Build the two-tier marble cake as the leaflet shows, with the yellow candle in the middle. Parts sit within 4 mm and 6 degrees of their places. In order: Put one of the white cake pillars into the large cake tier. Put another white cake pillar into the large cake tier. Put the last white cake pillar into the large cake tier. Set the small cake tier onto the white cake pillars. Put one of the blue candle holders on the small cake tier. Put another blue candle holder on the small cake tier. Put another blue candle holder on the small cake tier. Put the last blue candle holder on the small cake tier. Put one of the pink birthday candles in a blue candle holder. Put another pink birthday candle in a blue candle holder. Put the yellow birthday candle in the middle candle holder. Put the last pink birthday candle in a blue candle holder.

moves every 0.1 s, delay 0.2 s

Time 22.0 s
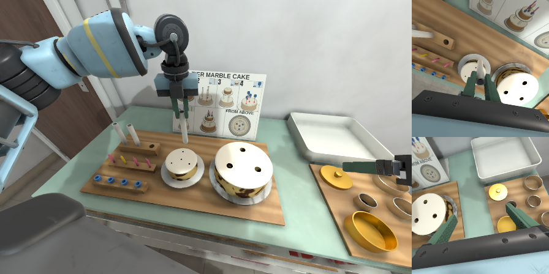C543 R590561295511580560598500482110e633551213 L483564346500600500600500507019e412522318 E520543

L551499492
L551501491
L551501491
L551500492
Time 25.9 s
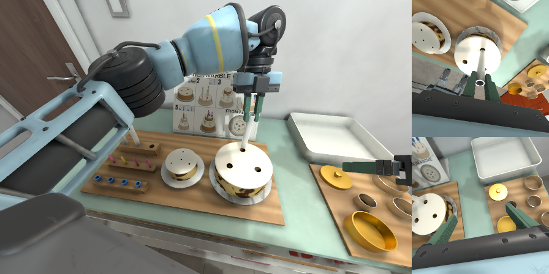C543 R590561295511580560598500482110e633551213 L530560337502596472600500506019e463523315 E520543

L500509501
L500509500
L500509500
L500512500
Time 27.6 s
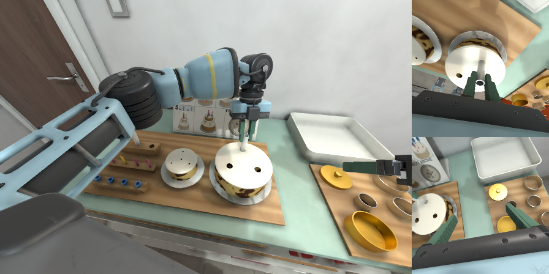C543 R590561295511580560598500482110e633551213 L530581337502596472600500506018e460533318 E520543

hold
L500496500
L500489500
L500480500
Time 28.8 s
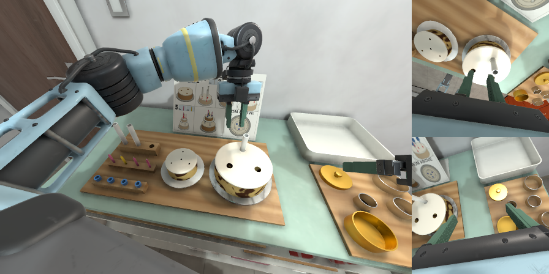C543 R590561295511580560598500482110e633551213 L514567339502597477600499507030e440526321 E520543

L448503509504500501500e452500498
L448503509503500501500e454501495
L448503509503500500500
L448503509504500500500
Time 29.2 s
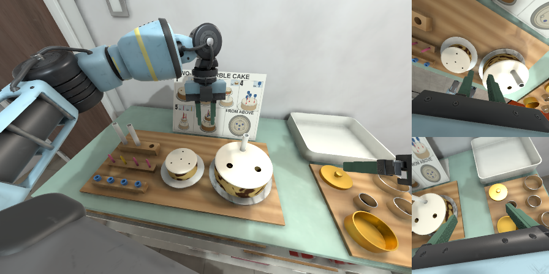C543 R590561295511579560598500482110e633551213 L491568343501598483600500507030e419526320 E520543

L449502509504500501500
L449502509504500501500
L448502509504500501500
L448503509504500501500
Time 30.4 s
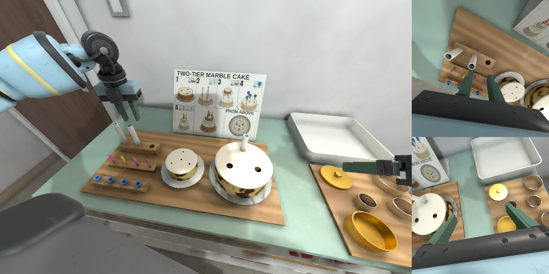C543 R590561295511580560598500482110e633551213 L427571354501600499600499506030e375533299 E520543

hold
L500500500
hold
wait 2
L500509500
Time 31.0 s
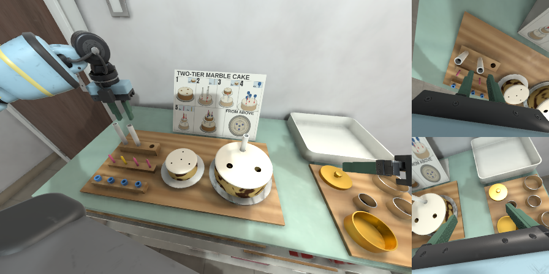C543 R590561295511580560598500482110e633551213 L424572355501600500600499506030e374533298 E520543

L500518501
L500528501
L500534500
L500533500e497507498
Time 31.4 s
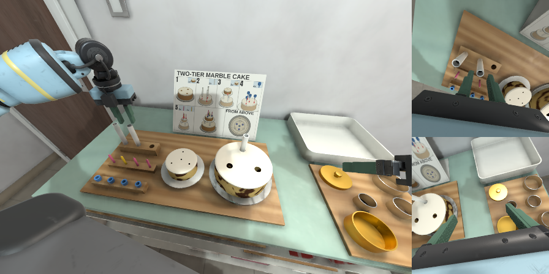C543 R590561295511580560598500482110e633551213 L424579355501600499600499506030e373536298 E520543

L500527500e498502499
L500518500501500500500e499501499
L500510500e499502499
L500505500e500503500
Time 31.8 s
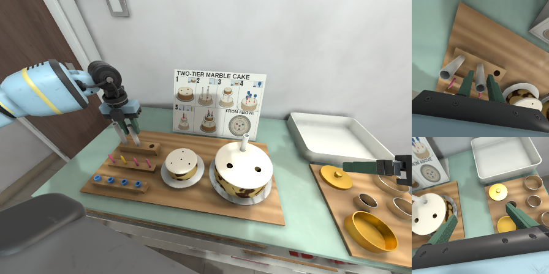C543 R590561294511580560598500482110e633551213 L424590355500600500600500506030e373537297 E520543

hold
L500500500
L500499500500500500482
hold
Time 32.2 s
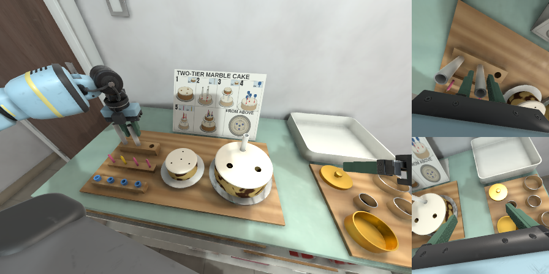C543 R590561294511580560598500482110e633551213 L424591355500600500600500506030e372538297 E520543

hold
hold
hold
L500500500500500500493
L500500500500500500504
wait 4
L500489500
L500476500
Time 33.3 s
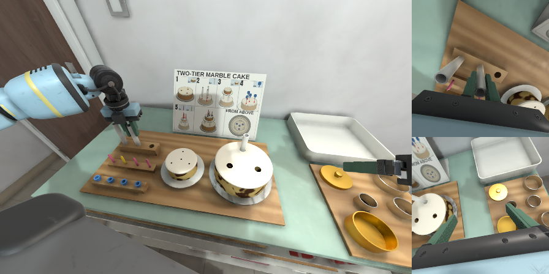C543 R590561294511580560598500482110e633551213 L424591355500600500600500506019e372538297 E520543

L501462500
L504454498
L515453495
L526459491
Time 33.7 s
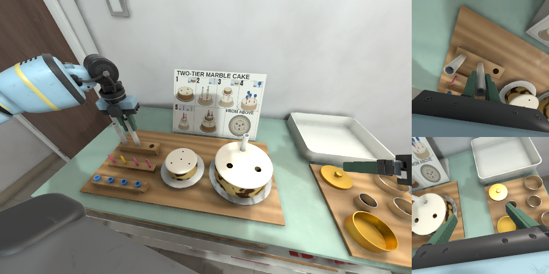C543 R590561294511580560598500482110e633551213 L424582355500600500600499506019e373536297 E520543

L537473487e517485513
L546486484e521485515
L550495483
L551499482
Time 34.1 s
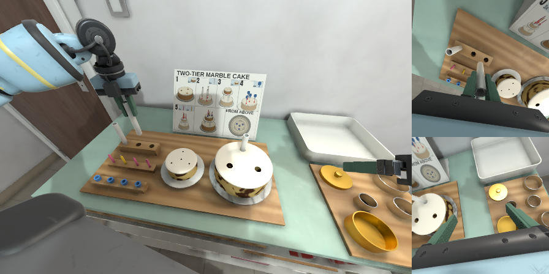C543 R590561295511580560598500482110e633551213 L437565350500600500600500507019e381528304 E520543

L551501482
L550501483
L550500483e533492516
L551500482e536491515
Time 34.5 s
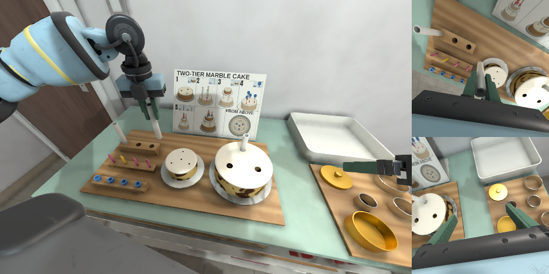C543 R590561295511580560598500482110e633551213 L456564344500600500600500507019e390526309 E520543

L550500482e539492514
L550501483e540493512
L550500483e542493510
L550500483e544494508
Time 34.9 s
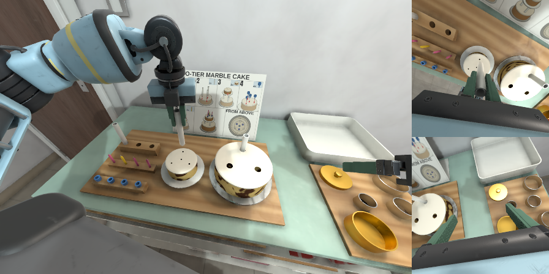C543 R590561295511580560598500482110e633551213 L478564336500600500600500507019e406523316 E520543

L551500483e545493505
L550501483
L550500482
L550500482
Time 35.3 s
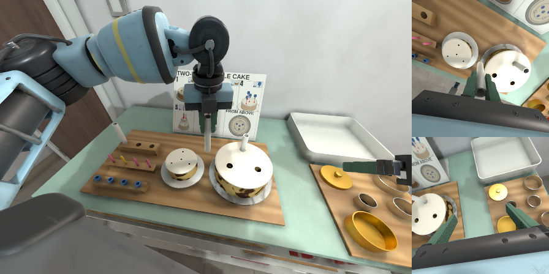C543 R590561295511580560598500482110e633551213 L501564329500600500600500507019e425520320 E520543

L550500483
L549500483
L543500485500500500500
L534500488
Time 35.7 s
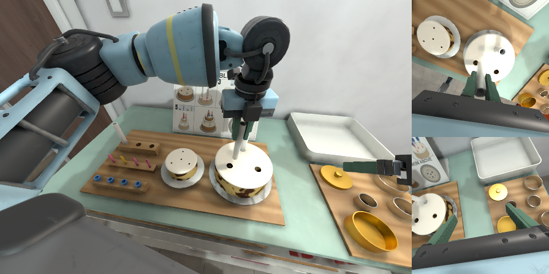C543 R590561295511580560598500482110e633551213 L525564320500600500600500507019e452518318 E520543

L521500493
L510500497
L503500499
hold
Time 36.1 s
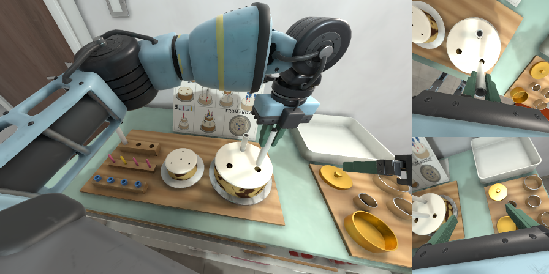C543 R590561295511580560598500482110e633551213 L538564316500600500600500507019e462519315 E520543

L500500500
hold
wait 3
L500508499
L500516499
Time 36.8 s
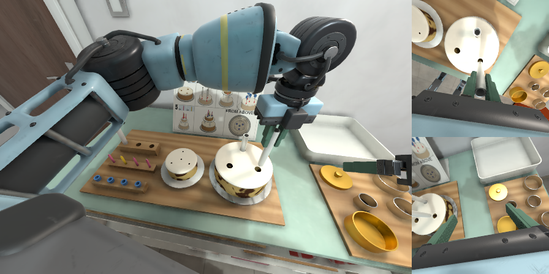C543 R590561295511580560598500482110e633551213 L538564316500600500600500507019e462519314 E520543

L500520500e499505502
L500520501e498505502
L500523500e500510503
L500528500
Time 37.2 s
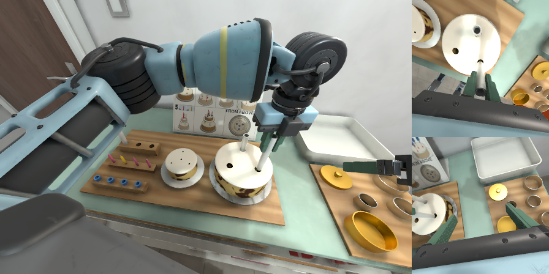C543 R590561295511580560598500482110e633551213 L538570316500600500600500507019e462521315 E520543

L500530500
L501528500
L500521499
L500513499
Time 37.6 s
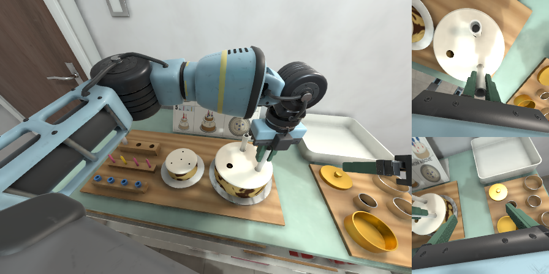C543 R590561295511580560598500482110e633551213 L538581316500600500600500507019e462526317 E520543

hold
hold
L501500499
hold
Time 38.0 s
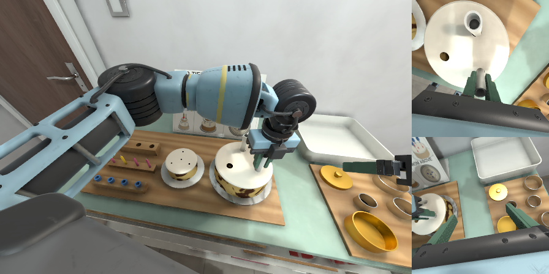C543 R590561295511580560598500482110e633551213 L538588316500600500600500507019e462530317 E520543

L500500499500500500511
hold
L500500500
hold
L500499501
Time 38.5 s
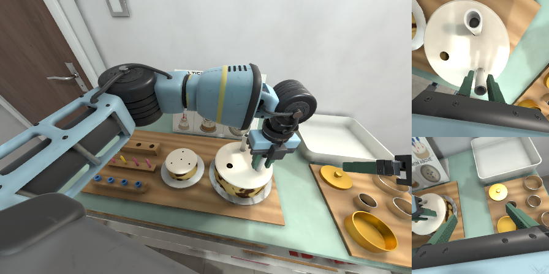C543 R590561295511580560598500482110e633551213 L538588316499600501600501506030e462530317 E520543

L500490500
L500479500
L500469500
L498464501500500500503
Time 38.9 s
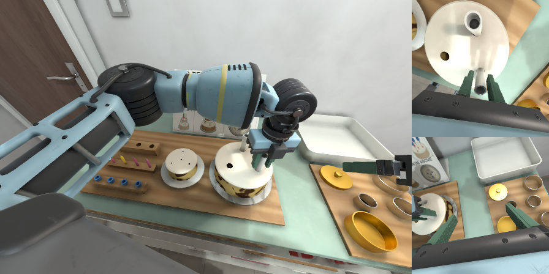C543 R590561295511580560598500482110e633551213 L538585316500600500600500507030e462527317 E520543

L486465504
L472472509
L460484513
L452496516
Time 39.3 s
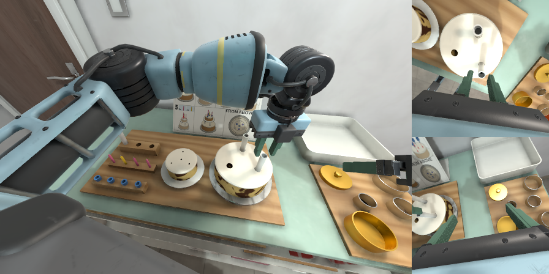C543 R590561295511580560598500482110e633551213 L534570317500600501600500507033e456521317 E520543

L448501517e448501508
L448502517e447500504
L448502517
L449502517
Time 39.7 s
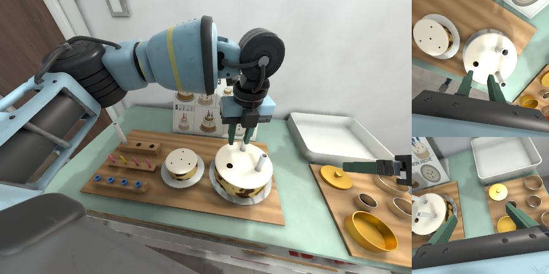C543 R590561295511580560598500482110e633551213 L514568324500600501600500507033e434520320 E520543

L448502517
L448502517
L448502517
L449501516e456506487
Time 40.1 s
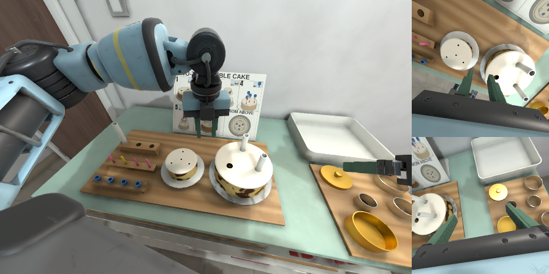C543 R590561295511580560598500482110e633551213 L494568330500600500600500507033e418523320 E520543

L449501516e458503484
L448501517
L448502517
L449502517
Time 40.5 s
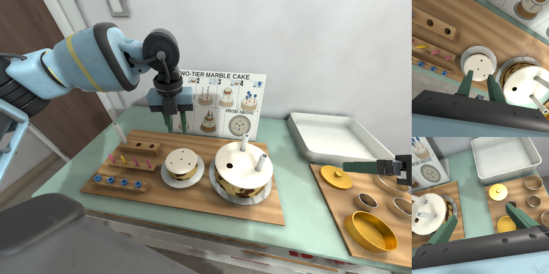C543 R590561294511580560598500482110e633551213 L468569338500600500600500507033e394526312 E520543

L448502517
L448502517
L448502517e475504480
L448502517
